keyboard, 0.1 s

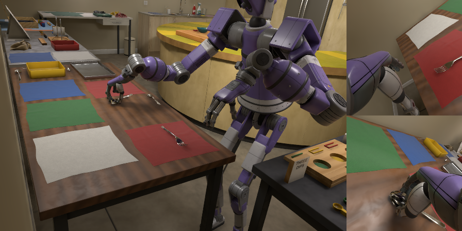R -243 510 1257, -1 100 -3, -91 0 43, 34, tips 15 21 124, 24 70 126, 7 70 125, -10 40 66. L 190 376 829, 0 100 0, 86 0 52, 96, tips 15 12 123, 21 -106 124, 4 -106 125, -13 -107 122. Base. Camera 1409, 3 41 91, 100 -8 0

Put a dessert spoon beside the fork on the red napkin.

R> x8 thumb 0 1 0 index 0 -2 0 middle 0 -2 0
